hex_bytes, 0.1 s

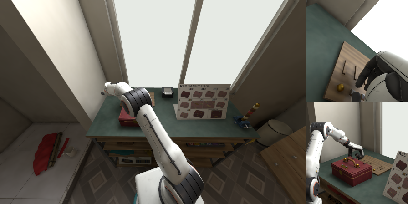R -252 680 734, 16 99 -1, 23 -3 97, 3, tips 24 49 154, 26 84 157, 9 62 105, -14 57 94, -30 56 85. Base. Camera 708, 0 68 74, 100 0 0

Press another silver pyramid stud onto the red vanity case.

80680481D8067FB81DFB8800800800800800800800800800800800800800800800800800800
